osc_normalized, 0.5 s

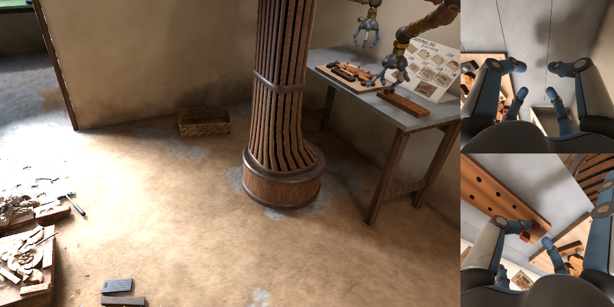R 427 -323 83, -1 0 -100, 6 100 0, 38, tips 0 -30 178, 142 0 161, 0 28 178, -142 0 161. L 687 192 142, 0 0 -100, 70 71 0, 67, tips 0 43 179, 43 0 179, 0 -44 179, -44 0 179. Base. Camera -1059 -1568 808, 31 75 -58, 93 -37 1

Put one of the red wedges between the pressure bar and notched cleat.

[0.007, -0.040, -0.037, -0.002, -0.015, 0.098, 0.59, 0.000, -0.010, 0.007, 0.008, 0.000, -0.005, 0.000, 0.030, 0.013, -0.009, 0.000, 0.000, 0.000, 0.000, 0.000, 0.000, 0.000, 0.000, 0.31, 0.000, 0.000, 0.000, 0.000, 0.000, 0.000, 0.000, 0.000, 0.000, 0.000, 0.000, 0.000, 0.000, 0.000, 0.000]
